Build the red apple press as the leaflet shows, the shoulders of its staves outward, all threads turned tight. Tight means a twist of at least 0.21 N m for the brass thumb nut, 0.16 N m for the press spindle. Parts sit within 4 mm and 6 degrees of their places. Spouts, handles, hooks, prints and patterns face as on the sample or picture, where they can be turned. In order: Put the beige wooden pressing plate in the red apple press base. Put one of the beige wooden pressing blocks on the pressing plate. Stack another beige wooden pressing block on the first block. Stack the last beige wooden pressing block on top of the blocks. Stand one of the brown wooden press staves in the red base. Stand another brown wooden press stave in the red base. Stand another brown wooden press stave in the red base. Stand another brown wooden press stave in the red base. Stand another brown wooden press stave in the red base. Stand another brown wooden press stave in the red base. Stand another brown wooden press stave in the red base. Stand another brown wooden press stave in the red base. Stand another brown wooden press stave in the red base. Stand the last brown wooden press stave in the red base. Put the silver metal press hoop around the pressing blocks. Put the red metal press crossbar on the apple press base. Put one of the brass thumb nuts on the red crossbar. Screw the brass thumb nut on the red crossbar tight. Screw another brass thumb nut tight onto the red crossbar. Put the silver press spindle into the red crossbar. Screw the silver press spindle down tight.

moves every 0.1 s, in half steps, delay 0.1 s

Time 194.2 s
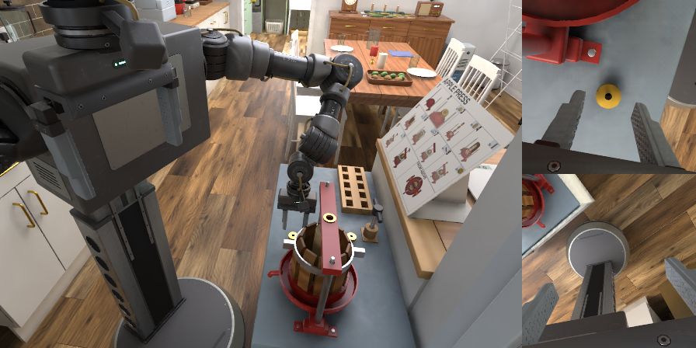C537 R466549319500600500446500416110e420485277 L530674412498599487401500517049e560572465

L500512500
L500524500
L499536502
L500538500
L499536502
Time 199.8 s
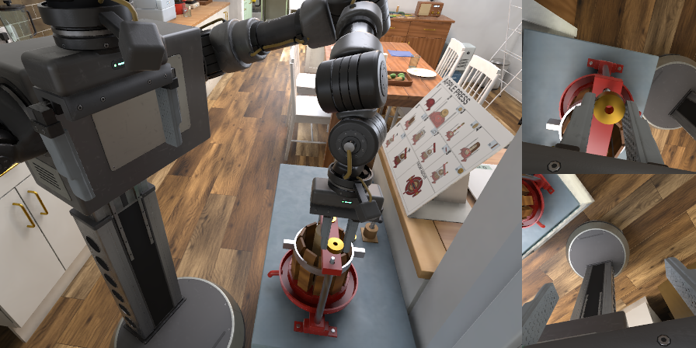C537 R466549319500600500446500416110e420485277 L537610340498599488401500517029e548522407

L502500501
hold
hold
L500502500
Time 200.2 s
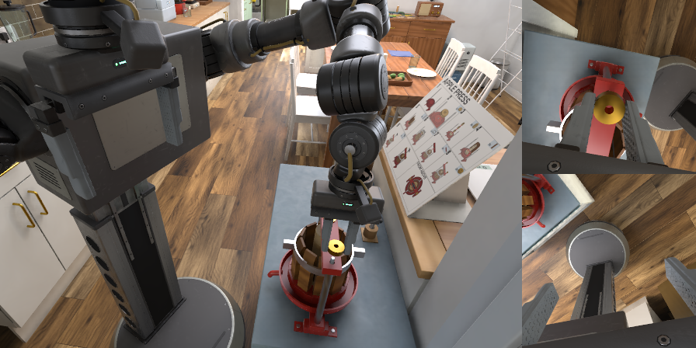C537 R467549319500600500446500416110e420485277 L537611340498599487401500517029e548523407

L499506502
L499510502
L499512502
L500512500499500502500
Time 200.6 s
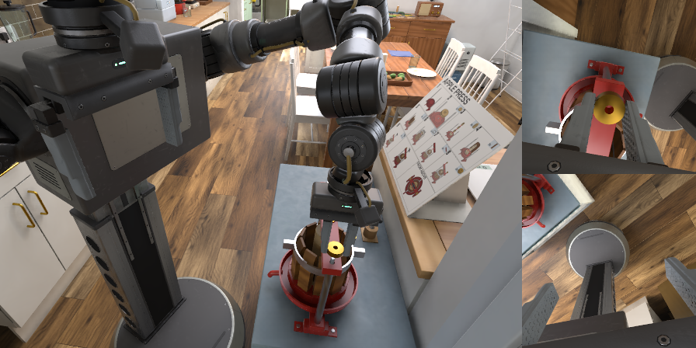C537 R467549319500600500446500416110e420485277 L537612340498599487401500517029e548523407

L500512500
L502512501
L500512500
L500512500
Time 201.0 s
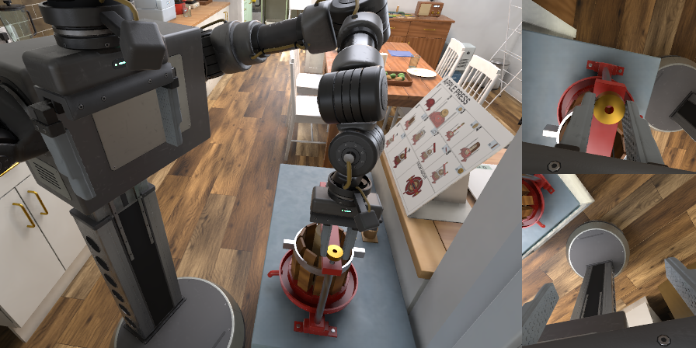C537 R467549319500600500446500416110e420485277 L538615340497599487401499517029e549525407

L499512502
L499512502
L499510502
L500506500
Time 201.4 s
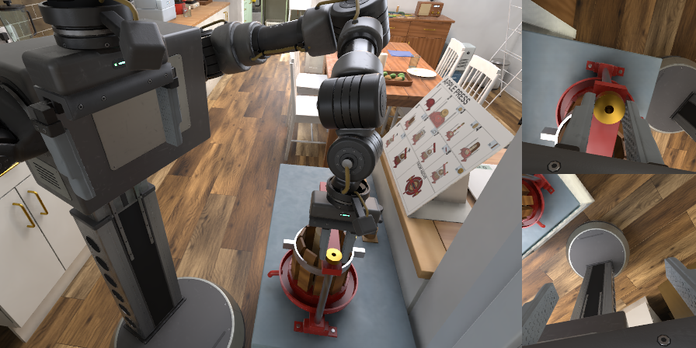C537 R466549319500600500446500416110e420485277 L537617340497599487401500517029e549527407

hold
hold
hold
L500500500
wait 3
L500500500500500500510
hold
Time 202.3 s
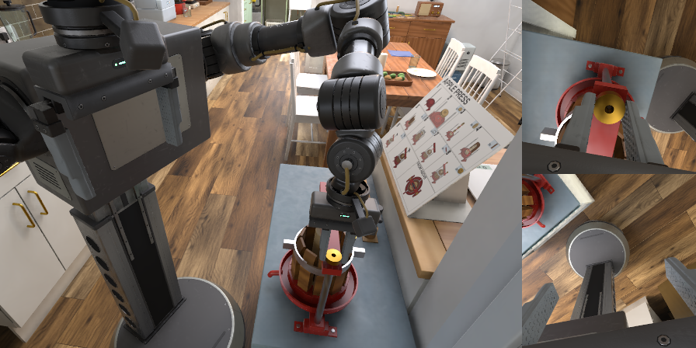C537 R466549319500600500446500416110e420485277 L537617340497599487401500517029e549527406

hold
hold
hold
hold
L500500500514460500500
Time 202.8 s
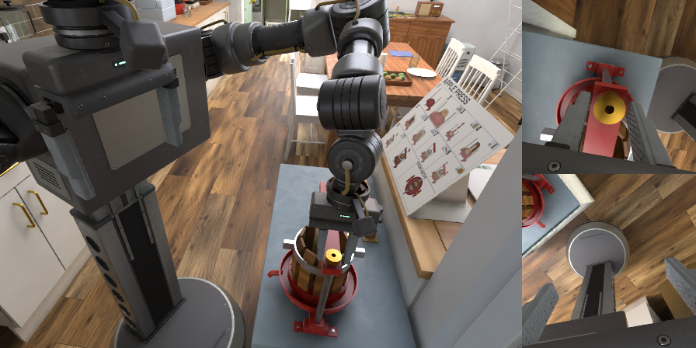C537 R467549319500600500446500416110e420485277 L537617340497599487401500517039e549527406

L500502500529420500500
L498502499525398502500e466498447
L498500499512402501500
L500498500503434499500
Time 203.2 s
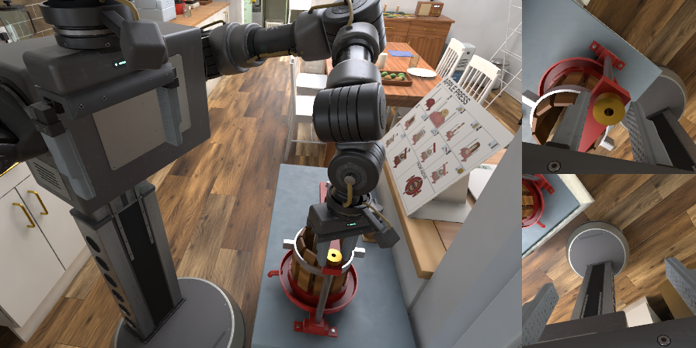C537 R466549319500600500446500416110e420485277 L537618340499600500406499466039e545528398

hold
hold
L502500501498500499500
hold
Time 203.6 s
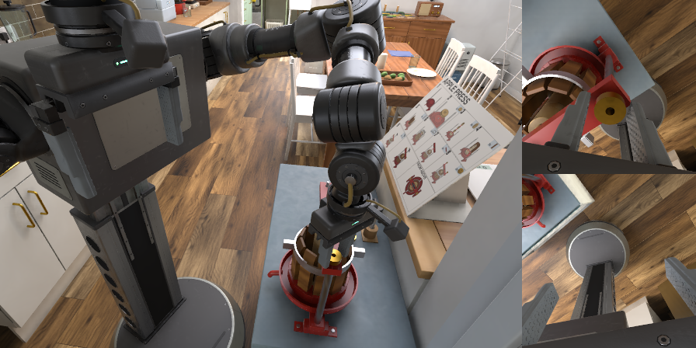C537 R467549319500600500446500416110e420485277 L538617340500600500415500447039e544528398

L498500499
hold
hold
hold
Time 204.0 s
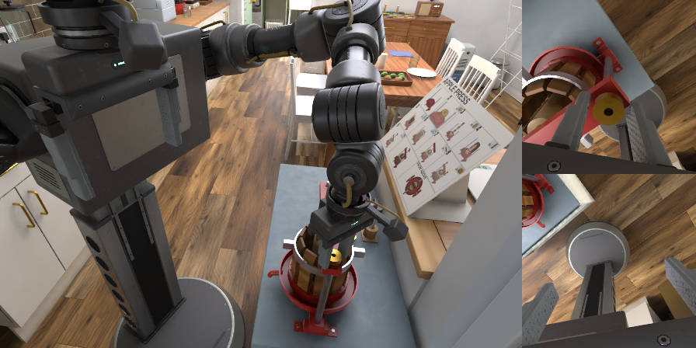C537 R466549319500600500446500416110e420485277 L537617340500600500415500447039e545528398

L501500503
hold
hold
hold
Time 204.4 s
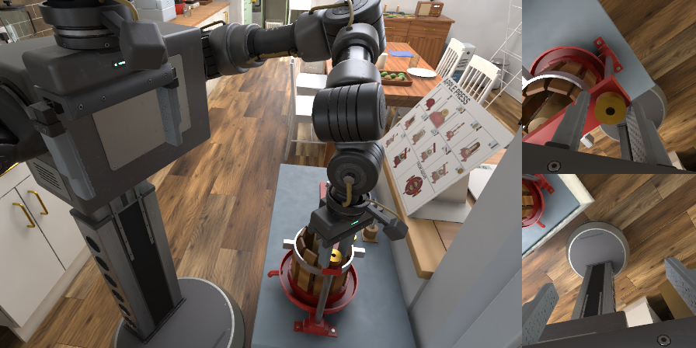C537 R466549319500600500446500416110e420485277 L537617340500600500415500447039e545529398

L500498500500500500461
hold
hold
hold
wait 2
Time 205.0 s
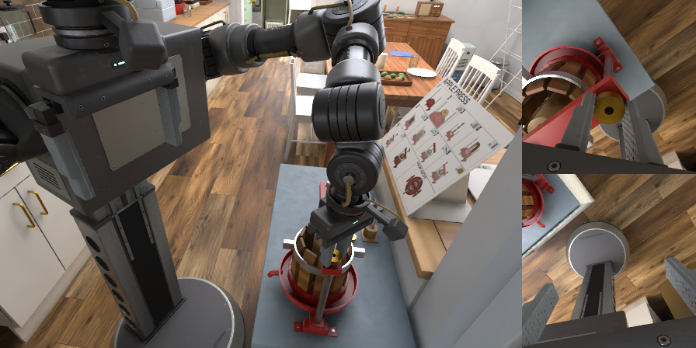C537 R466549319500600500446500416110e420485277 L537617340500600499415500447029e545528398

hold
hold
L502500501500546500500e492482497
L501500503500594500500
L501500503500622500500
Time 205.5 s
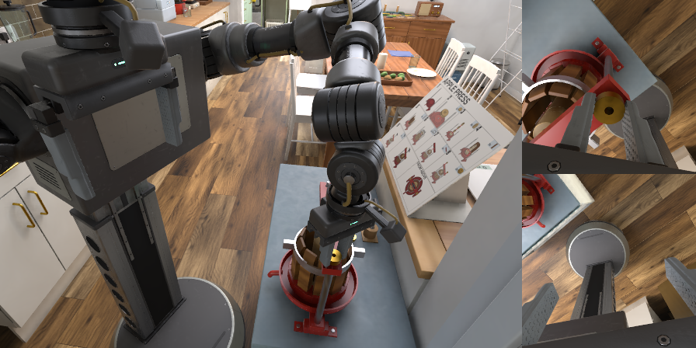C537 R466549319500600500446500416110e420485277 L537617340500600500407499464028e544527398

L501502503501624498500
L501502503501624498500
L499502502500622500500
L499502502500620500500
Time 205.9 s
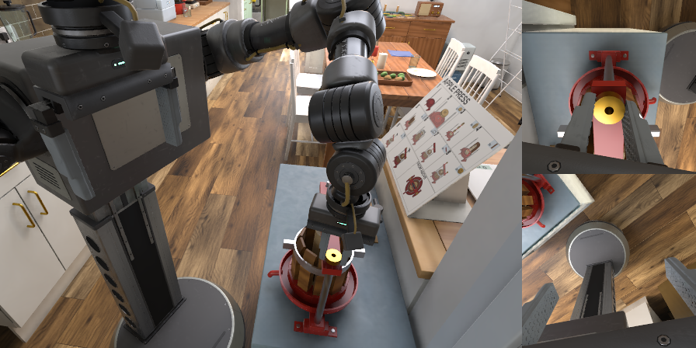C537 R466549319500600500446500416110e420485277 L537617340500600500411500545028e542522397

L499502502500614500500
L499502502500578500500
hold
hold
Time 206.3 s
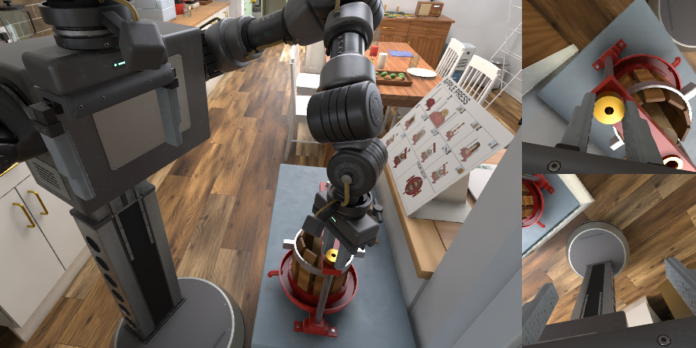C537 R466549319500600500446500416110e420485277 L538617340499600500456500590028e539518396

hold
L499502502501500498510
hold
hold
hold
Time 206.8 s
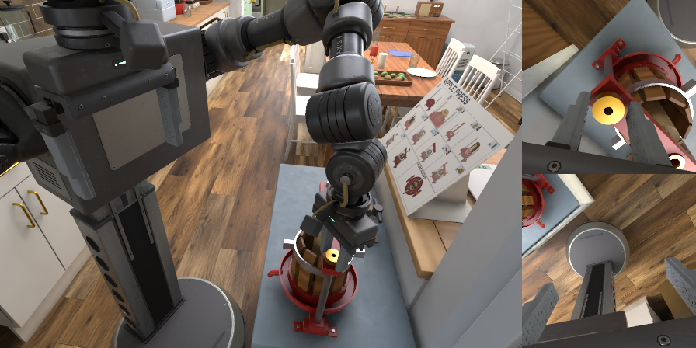C537 R466549319500600500446500416110e420485277 L537618340500600501457500590038e538518396

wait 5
L500498500
hold
hold
hold
L520500499500480500500
L537500499500460500500
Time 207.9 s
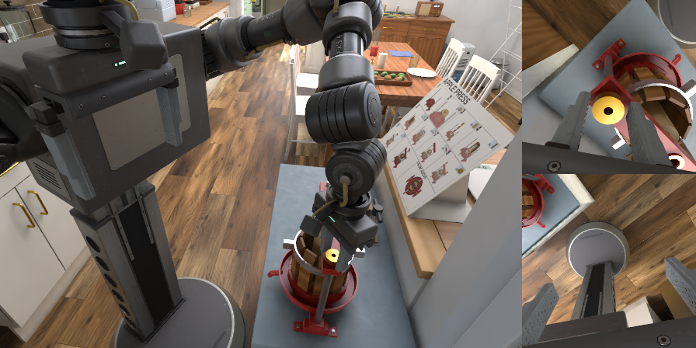C537 R466549319500600500446500416110e420485277 L537617340500600500457500590038e538518396

L544502499499450502500
L539502495498450499500
L532500485498448499500
L519502479500448500500
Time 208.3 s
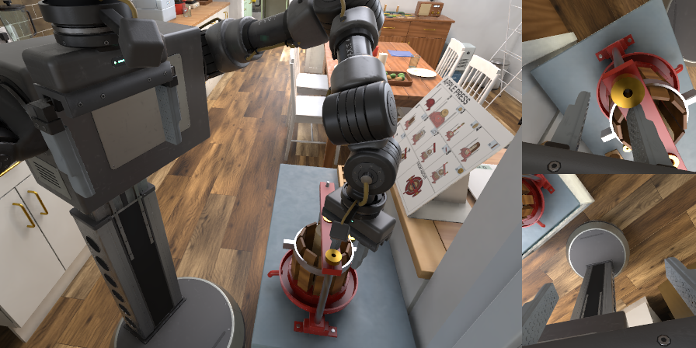C537 R466549320500600500447500415110e420485277 L544617341500600500432499573039e541521397

L507500476500450500500
L494500474498450499500
L484500474498450499500
L477502477499448502500
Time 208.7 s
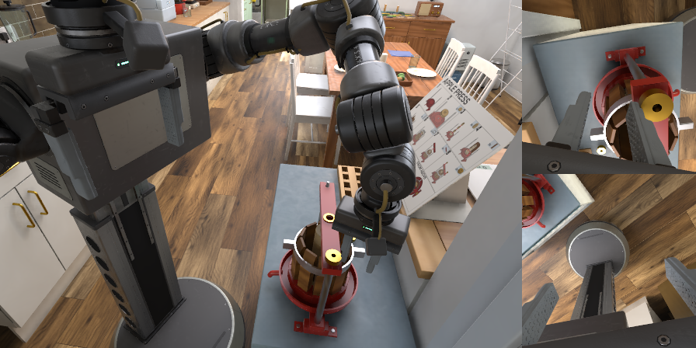C537 R467549319500600500447500416110e420485277 L548618337500600500411500546038e541524395

L474502485499448502500
L469502496501450503500
L468502512502450501500
L471500524500450500500e515502517
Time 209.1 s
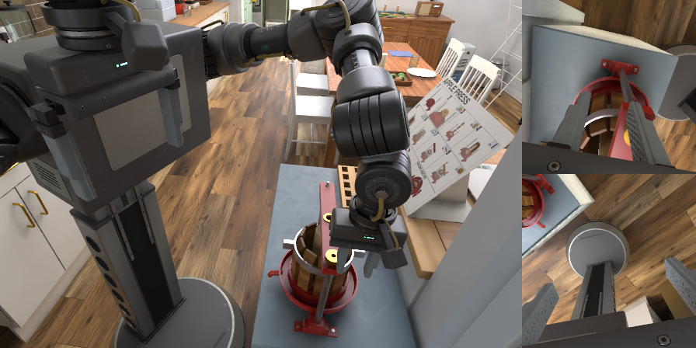C537 R467549319500600500446500416110e420485277 L545618333500600500401500512038e540527392

L475500536500450500500e521498529
L482500548502450501500
L489502555502450501500
L496500553500448500500
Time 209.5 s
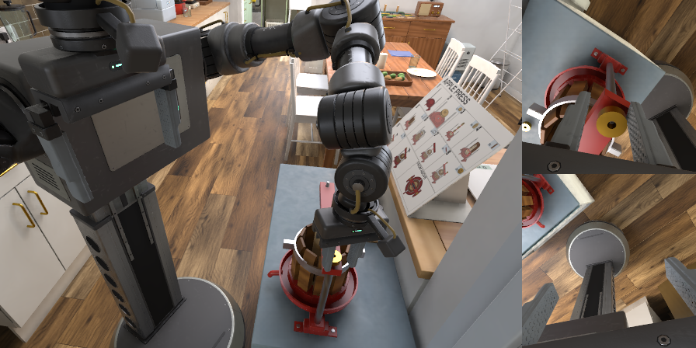C537 R466550318500600500446500416110e420485277 L539618338500600499403500477039e544528397

L503500546500450500500e518490534
L510502538503450499500e512486528
L520502531503448499500e510492521
L528502519501448498500
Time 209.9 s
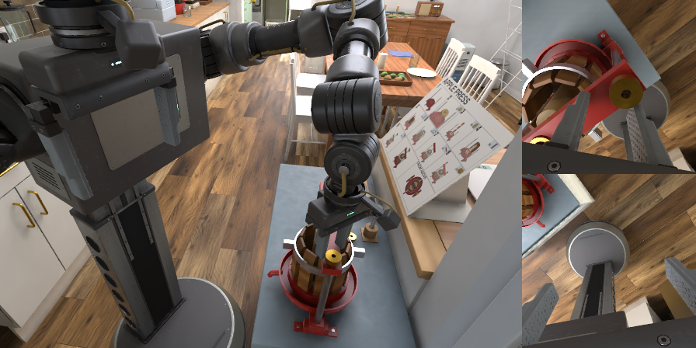C537 R466549319500600500446500416110e420485277 L537618347499600499416499446039e548527404

L528502505500448500500
L529502493498448499500
L524502480498448499500e494496491
L517502475501448498500e486492481
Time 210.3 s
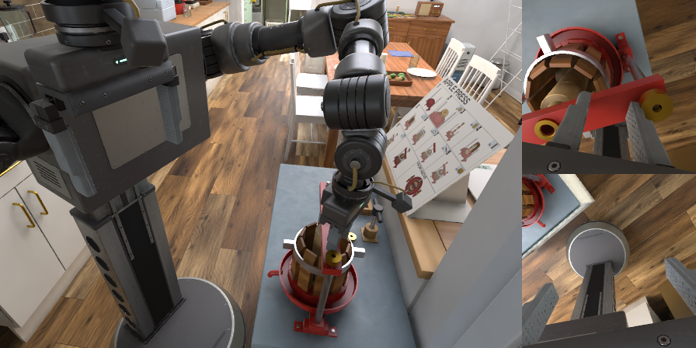C537 R467549320500600500447500415110e420485277 L542618350499600500440499420038e550528407

L508500474501448498500e487498479
L495500472498450499500e490508479
L482500473498450499500
L473500476499450502500e490500483
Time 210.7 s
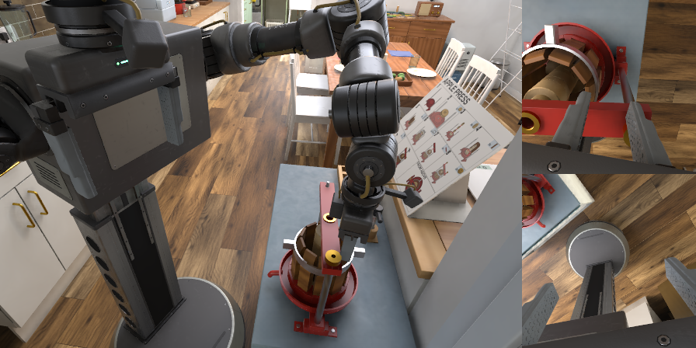C537 R467549319500600500447500416110e420485277 L545618346500600500472500404038e548528403

L461500483499450502500e486494481
L450500488499452502500
L442500497500452500500
L447498503500452500500e492498490
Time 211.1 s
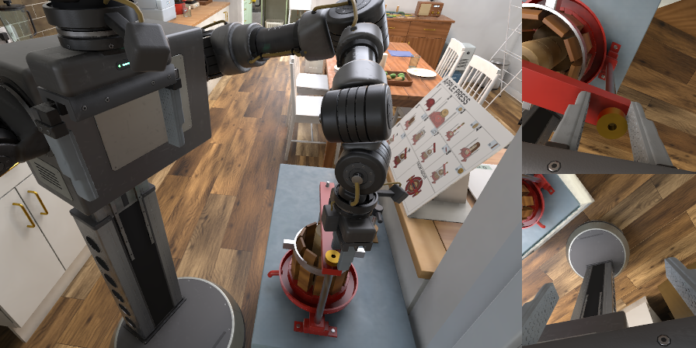C537 R467550319500600500446500416110e420485277 L540618341500600499507499400038e546528399

L456500508501452503500e492488494
L464500517501450503500e497492501
L478500526502448501500
L490500529502448501500
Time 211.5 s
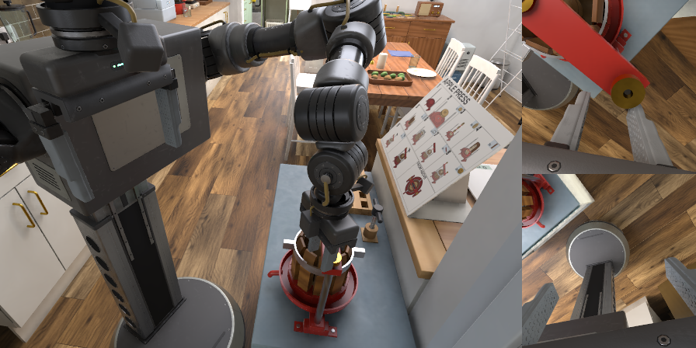C537 R466549318500600500446500416110e419485277 L530618341500600499540499408039e544527398

L502500526502448501500e507492514
L515500527503448499500e506484516
L526502525501448498500e509492518
L532502517501448498500e512502518
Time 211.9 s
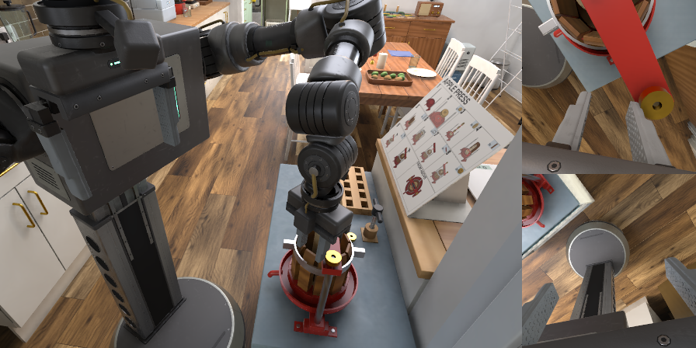C537 R466549319501600500446500416110e420485277 L528618346500600500568500427038e546527401

L530502506500448500500
L529502493501448498500
L522502479499448497500e496502492
L516502470500450500500e485492480
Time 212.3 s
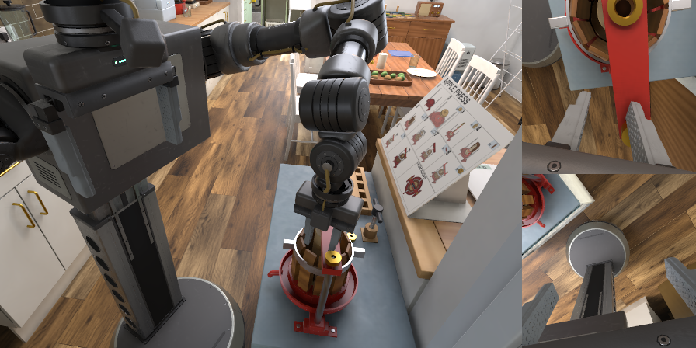C537 R466549319500600500447500415110e420485277 L533618348500600500590500456038e548528404

L514500461498450499500e480496472
L513498453498454499500e481506468
L508500464500470500500e487508477
L504500483
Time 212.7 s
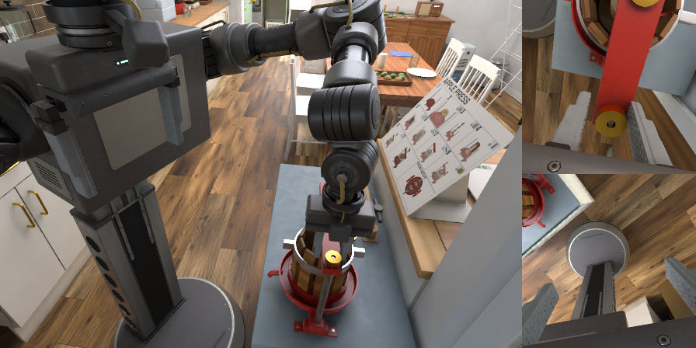C537 R467549319500600500447500416110e420485277 L537619342501600500599499489038e545528398

hold
hold
hold
hold
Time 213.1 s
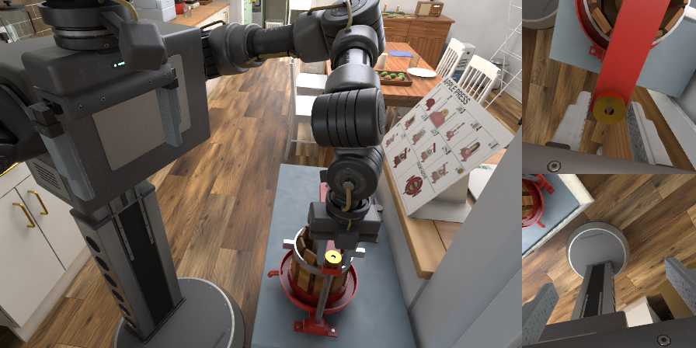C537 R467549319500600500446500416110e420485277 L537619340500600501600500494038e544528397

L498500499500500500462
hold
hold
hold
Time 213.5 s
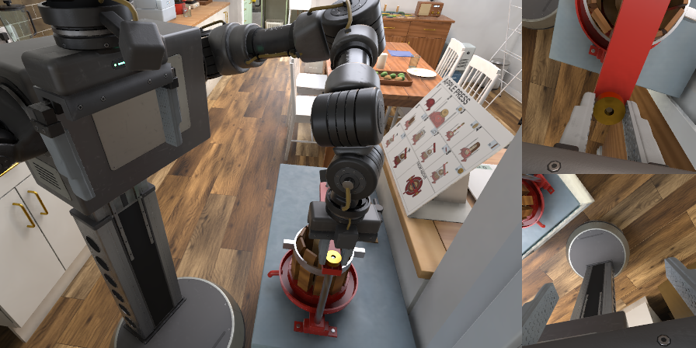C537 R466549319500600500446500416110e420485277 L537619340500600501600500494029e544528397

hold
hold
L501500503500544500500
L501500503500590500500
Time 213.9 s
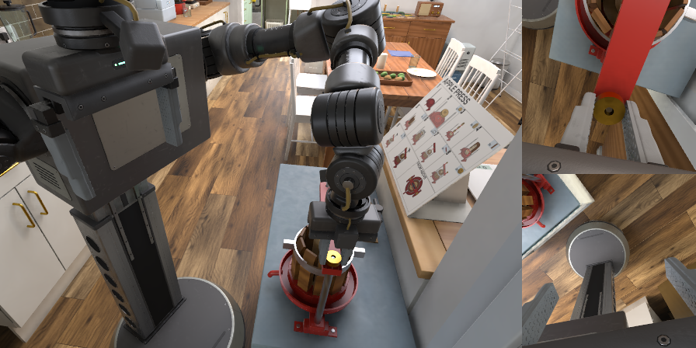C537 R466549319500600500446500416110e420485277 L537619340500600500600500492029e544528397

L501500503500614500500e489476498
L502500501500618500500
L502500501500616500500
L502500501500616500500e485470497
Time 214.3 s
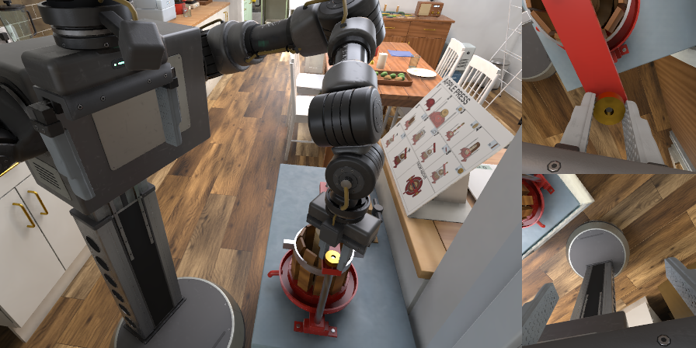C537 R466549319500600500446500416110e420485277 L537619340500600500567500426029e542525397

L502500501500600500500
L502500501500584500500
L502500501500574500500
L502500501500572500500
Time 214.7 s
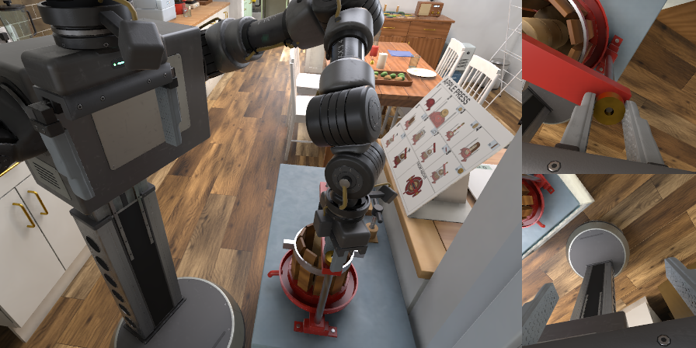C537 R466549319500600500446500416110e420485277 L537619340500600500507500400029e540520396

L502500501500570500500
L502500501498570499500e486480495
L500500500498570499500e491488499
L500500500500572500500e499498502
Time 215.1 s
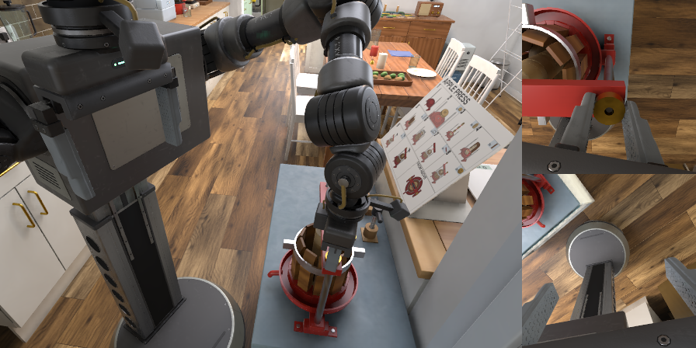C537 R466549319500600500446500416110e420485277 L537619340500600500460500408029e538517395

L500500500500570500500
L500500500500570500500e503502502
L500500500500570500500
L500500500500570500500
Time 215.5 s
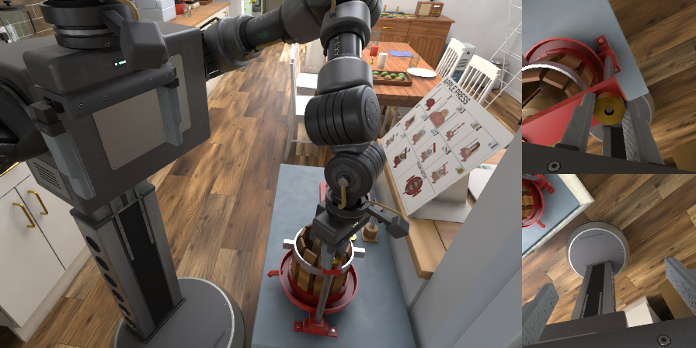C537 R466549319500600500446500416110e420485277 L537619340500600500422500438029e537517395

L500500500500572500500e502500501
L500500500500572500500
L500498500500572500500
L500498500500572500500e502502501
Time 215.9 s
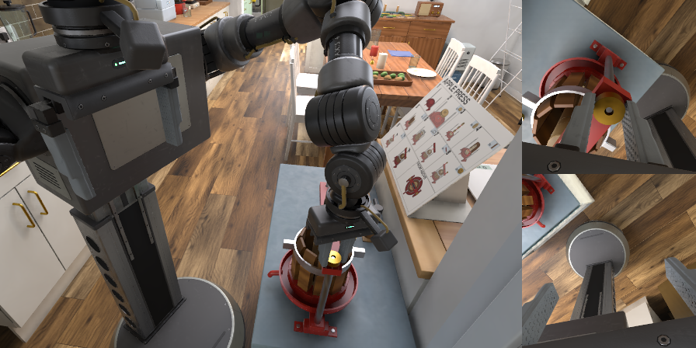C537 R467549319500600500446500416110e420485277 L537619340500600500402500482029e537517395

L500498500500572500500
L500498500500572500500e503504502
L500498500500572500500
L500500500500570500500e500500500
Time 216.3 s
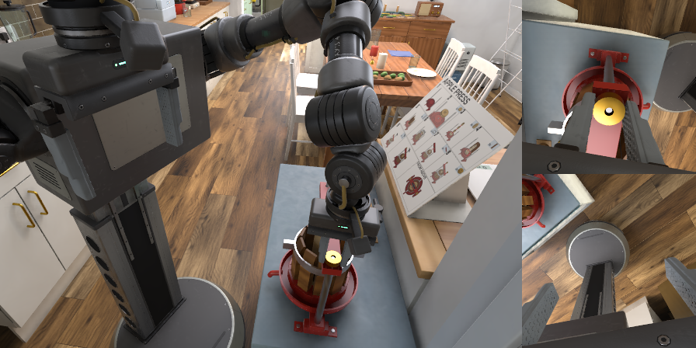C537 R467549319500600500446500416110e420485277 L537619340500600500404500530029e537516395

L500500500500554500500
L500500500500536500500
L500500500500526500500
L500500500500498500500
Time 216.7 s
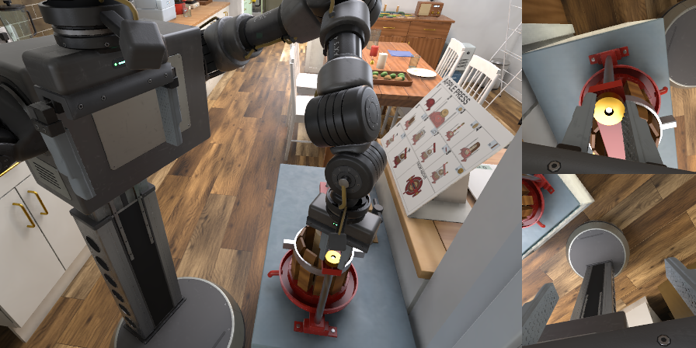C537 R466549319500600500446500416110e420485277 L537619340500600500419500559027e537516394

hold
hold
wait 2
L500500500500496500511
hold
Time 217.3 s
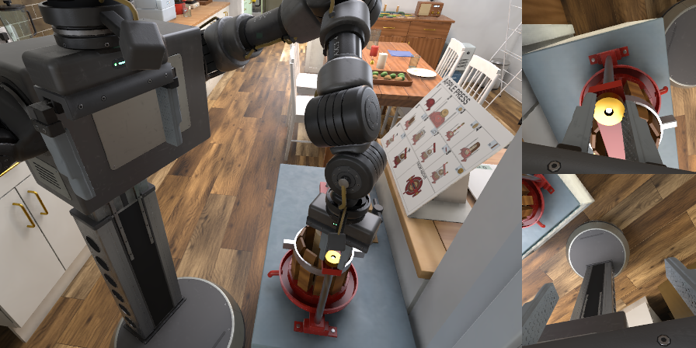C537 R466549319500600500446500416110e420485277 L537619340500600500418500558027e537516394

hold
hold
hold
hold
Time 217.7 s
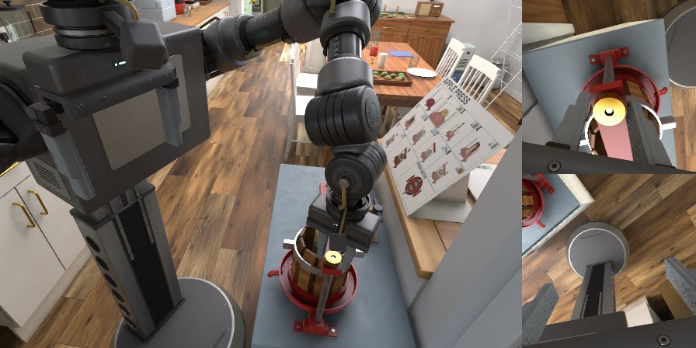C537 R467549319500600500446500416110e420485277 L537619340500600500418500557038e537516394

L502478501500496500508
L505456506500490500500
L521440526498466499500
L538446548500438500500
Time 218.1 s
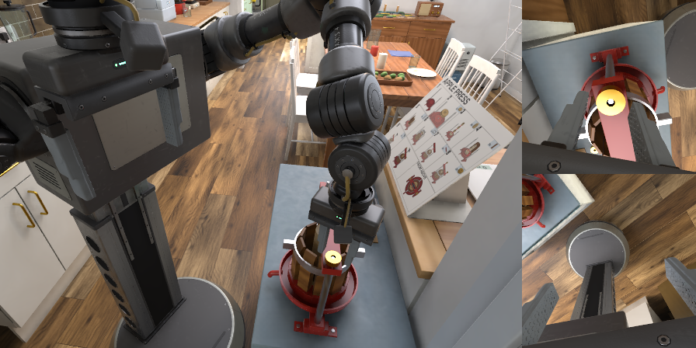C537 R467549319500600500446500416110e420485277 L538613340500600500415500552046e536514396

L554464566500414500500
L560492575499402502500
L558518571500396500500
L549536563502396501500e543534554
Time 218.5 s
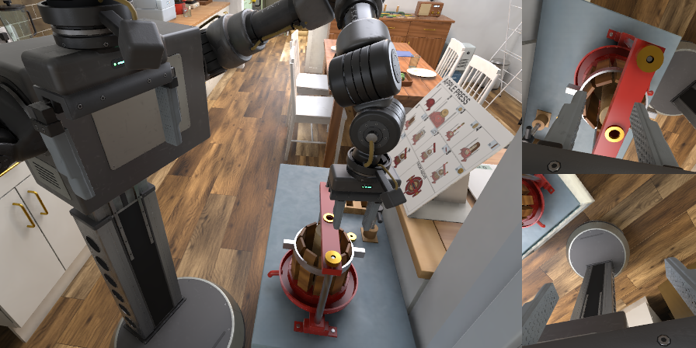C537 R466549319500600500446500416110e420485276 L548608353500600499400500496046e544511409

L540544554502396501500e539540546
L535546548500396500500e535542541
L533548547500396500500
L533550544500396500500
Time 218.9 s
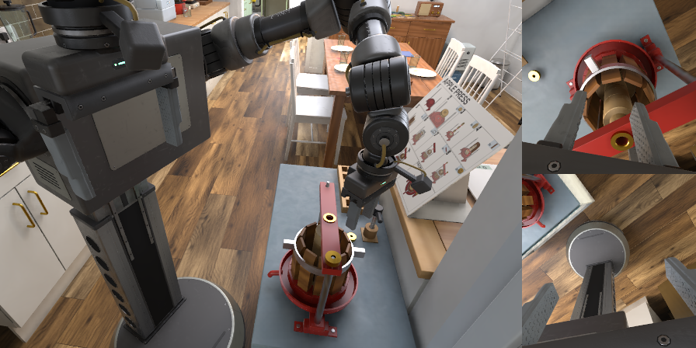C537 R466549319500600500446500416110e420485277 L556617364500600500428500431046e552519419

L531550543500396500500
L528550541500396500500
L526548540500396500500
L525548539500396500500e517544531
